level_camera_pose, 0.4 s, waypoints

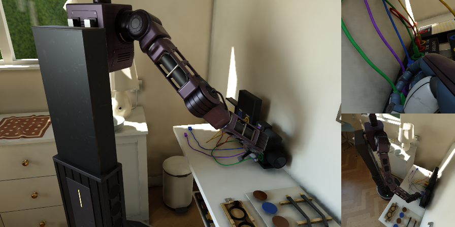R 358 556 829, 46 88 14, -19 -6 98, 0, tips 16 31 90, 16 46 92, 6 38 53, -8 36 48, -18 35 43. Base. Camera 592, 0 39 92, 100 -1 0
R590639457546588514481494598000t500500500i500500500m500500500r500500500l500500500 B500500500

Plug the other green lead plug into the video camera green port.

R592638457546587514481494598000t500505498i501495497r500499501
